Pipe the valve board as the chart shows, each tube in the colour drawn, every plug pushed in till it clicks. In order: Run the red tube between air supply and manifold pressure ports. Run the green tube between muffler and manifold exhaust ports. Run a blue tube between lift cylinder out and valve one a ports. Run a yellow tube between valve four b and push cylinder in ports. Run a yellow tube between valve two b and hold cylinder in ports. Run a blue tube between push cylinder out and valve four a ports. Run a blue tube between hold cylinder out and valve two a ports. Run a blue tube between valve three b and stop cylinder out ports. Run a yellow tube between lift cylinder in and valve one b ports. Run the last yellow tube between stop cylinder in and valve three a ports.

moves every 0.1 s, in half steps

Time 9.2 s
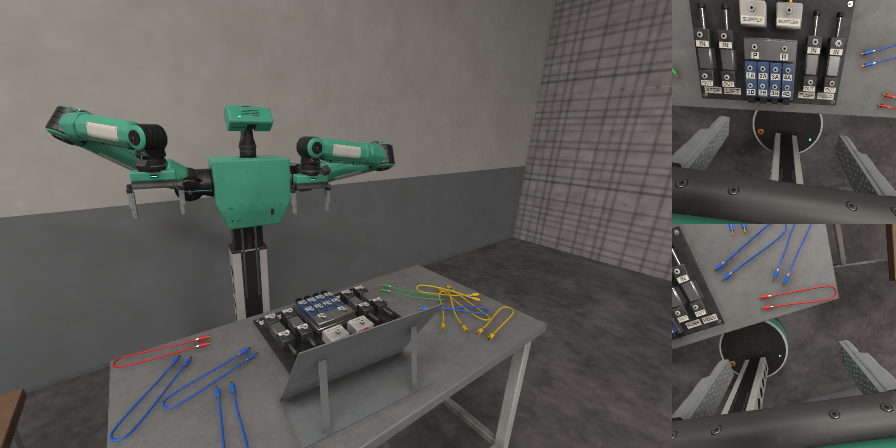C516 R373560469500600500411500455110e289499511 L479569516500600501411500455110e546525579

B502498497
B509491486
B518482470
B527472454
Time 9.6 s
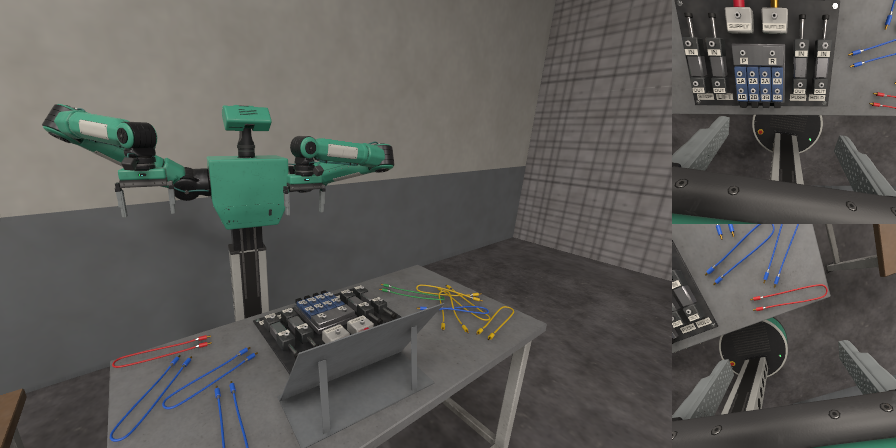C516 R363559466499600499408499461110e283499510 L472568506499600500408499461110e543525567

B534464442
B539458435
B541456432
B539457433
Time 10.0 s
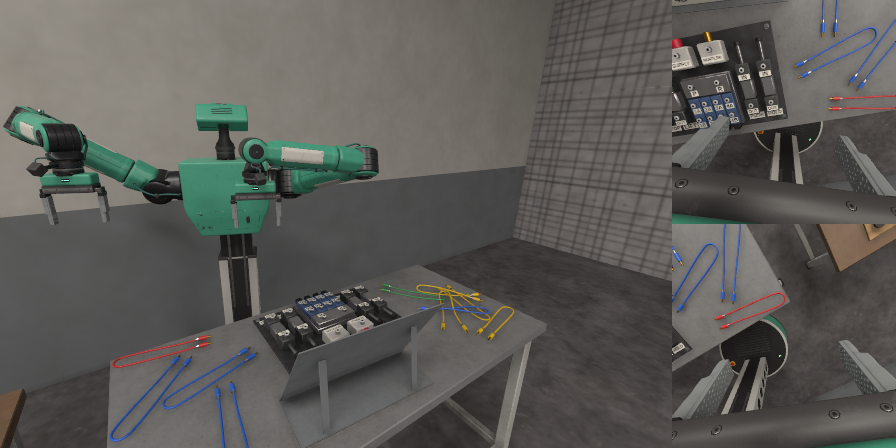C516 R324561450500600500402500480110e257499512 L438569468500600501402500479110e522525519

B535462439
B529469450
B521478464
B512488481
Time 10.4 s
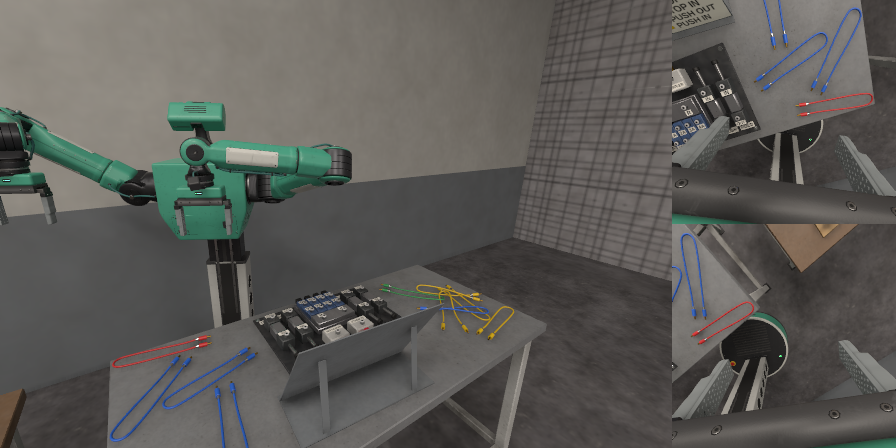C516 R296561447501600500400501493110e236499517 L412569450501600501400501493110e500525484

hold
hold
L508498504
hold
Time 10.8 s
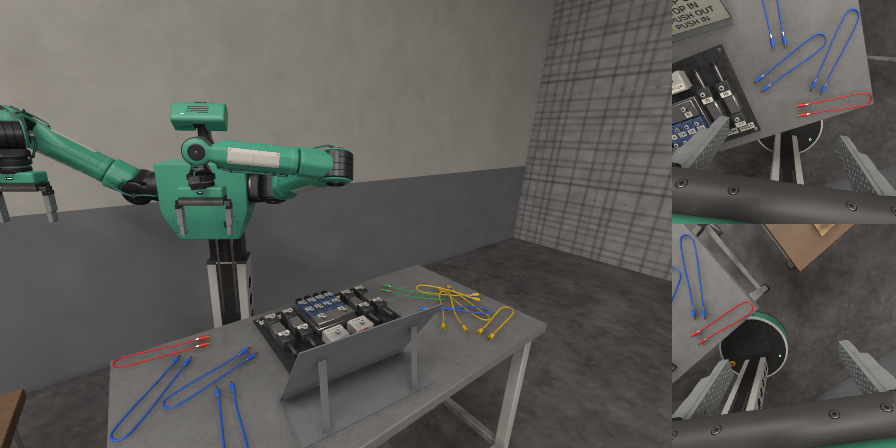C516 R298560448500600499400500493110e235498518 L414568450500600501400500493110e499525482

hold
hold
hold
hold
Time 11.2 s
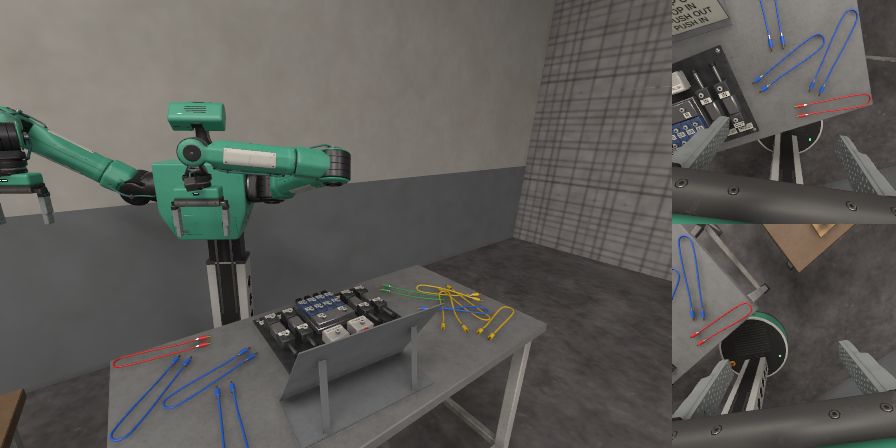C516 R296560447500600500400500493110e235499517 L412569449500600501400500493110e498525481

hold
R504498505500500500460 L500500506500500500460
R500504506499504498460 L485506511501502497460
R499510509501508496460 L467514523503506497460
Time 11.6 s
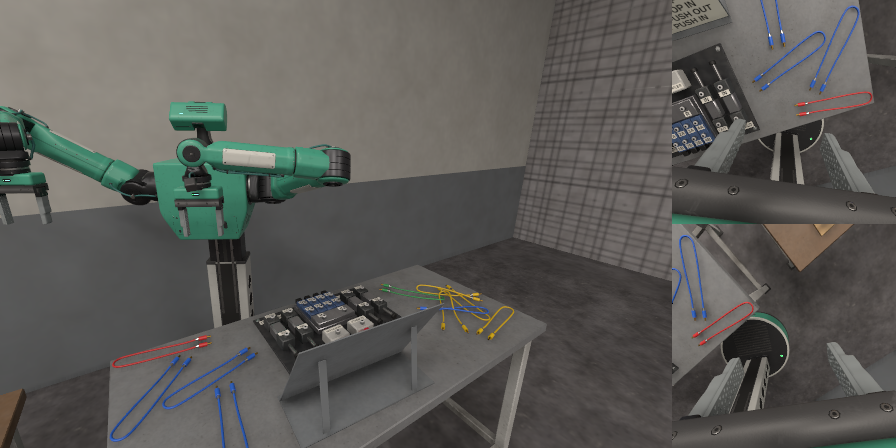C516 R297561448501600500400501495076e235499518 L411570451501600502400501494070e497525481

R500516515500510492460 L451524536503514495460
R502520518501512489460 L440534548502520493467
R501522523501516489480 L438546555504528492500
R504526526500518487500 L441552558504532492500e437508461
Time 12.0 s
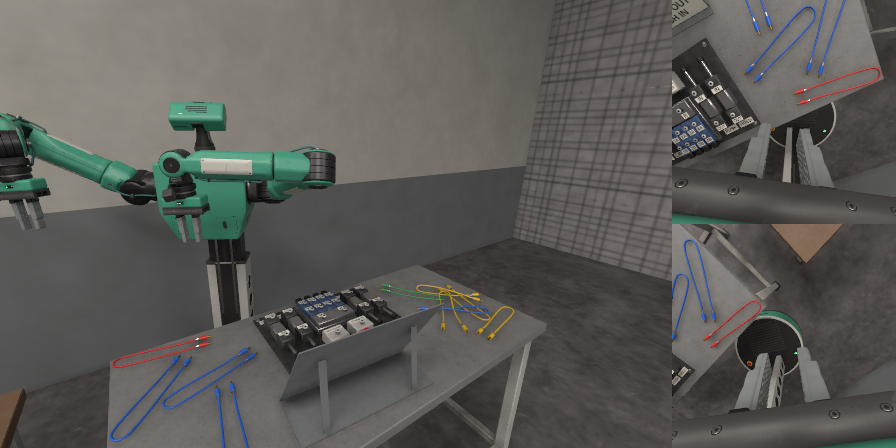C516 R297566451509600500401509506028e231504520 L398578461507600504401507511028e487526473

R506530527502520485500 L446556557505534490500
R507534529503520484500 L448556554505534488500
R507536529505518484500 L449558552505534488500
R508536531507516483500 L450560549507534487500
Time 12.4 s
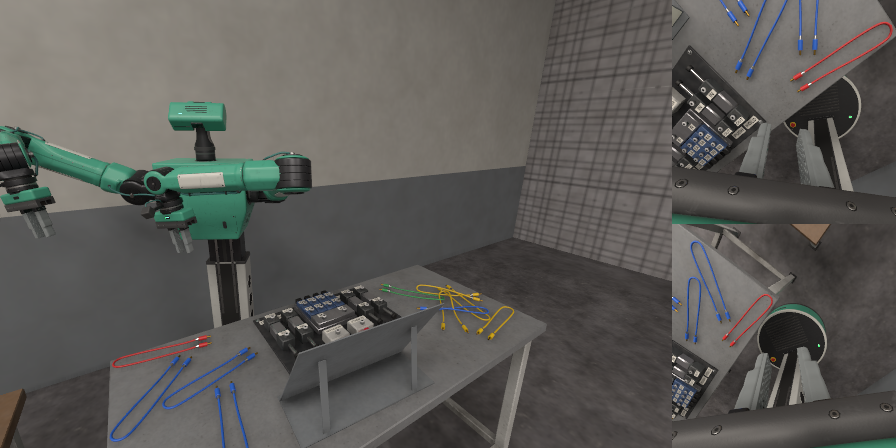C516 R298574457521598501404520520028e224513525 L386591472517598504408515536028e471529465

R510538532507514483500 L456562545506532486500
R512540532509514482500 L459566542508532485500
R512540532509514482500 L463570537508530485500e411534477
R510540532509514482500 L466574534507530483500e412534481
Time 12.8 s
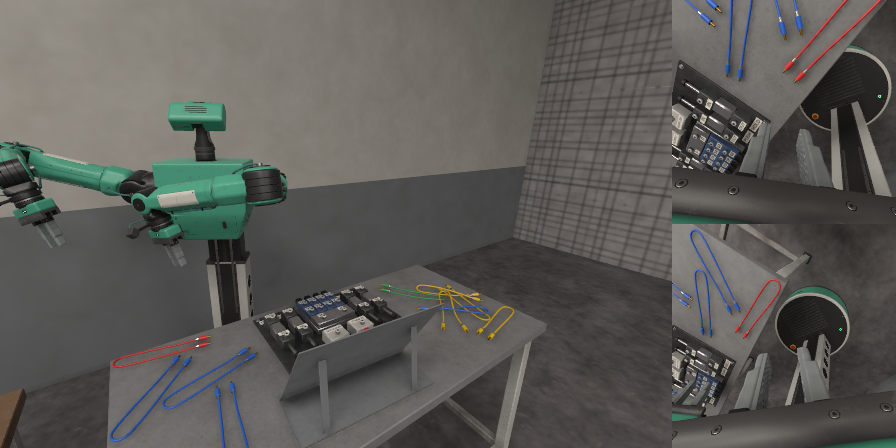C516 R300583463534594504410531531028e219526529 L377606480530595504421522558028e451536458

R510538531509514482500 L466576532507530483500
R512540532509514482500 L468576531509530482500
R512540532509514482500 L473578527511530482500
R514540531509514482500 L481580521512528484500
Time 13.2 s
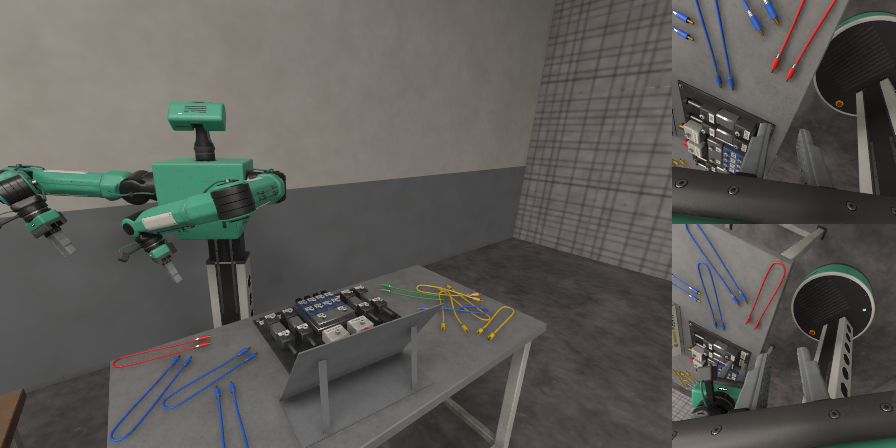C516 R301592469547588506419540543028e214547534 L370624485544590503440527575028e432546456

R517542528509514482500 L499584509516524483500
R523544526511514482500 L518584497521518481500
R529546525511512482500 L534578483528512481500
R534550521512512484500 L546570473530508482500
